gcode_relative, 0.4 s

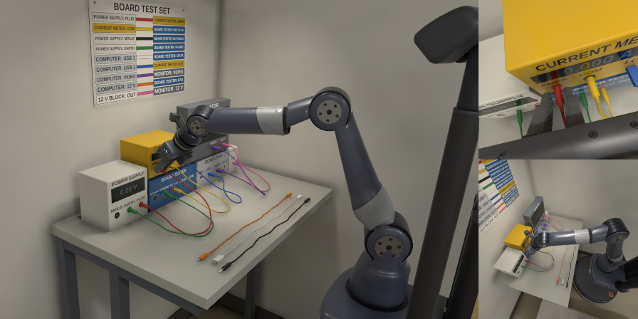R 700 151 147, 66 0 -75, 0 -100 1, 18. Base. Camera -86 1008 569, 49 -81 -32, -85 -53 6

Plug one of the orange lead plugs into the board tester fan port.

G91 G1 X-11.2 Y-0.4 Z7.2 A0.0 B0.0 C0.0 S24.5
